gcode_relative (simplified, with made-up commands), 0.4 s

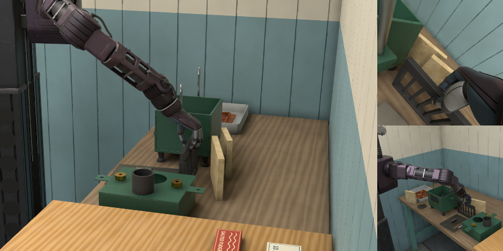R 502 -365 113, 0 0 -100, 100 -2 0, 6, tips 13 30 104, 16 49 105, 4 48 105, -11 45 103, -23 45 92. Base. Camera 513 -1968 683, -1 95 -30, 100 2 3

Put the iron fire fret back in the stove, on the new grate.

G91 G1 X1.1 Y-0.9 Z16.0 A0.0 B0.0 C0.0 S0.0
M100 (ring) 0.7 -0.7 -1.1
